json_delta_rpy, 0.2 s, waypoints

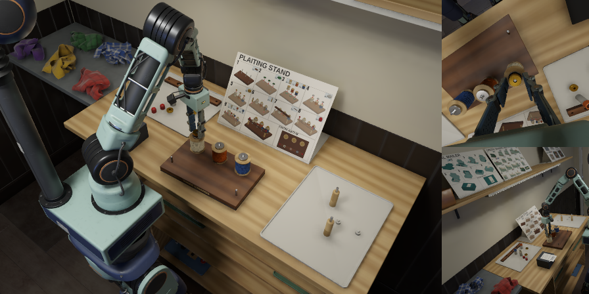R 444 62 129, 0 0 -100, 20 98 0, 38. Base. Camera -352 -660 1103, 56 43 -71, 60 -80 -1

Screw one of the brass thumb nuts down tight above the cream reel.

{"arm": {"position": {"x": -0.1, "y": 0.2, "z": -0.2}, "rotation": {"roll": 0.2, "pitch": 0.0, "yaw": 22.0}, "grip": 0.16}}
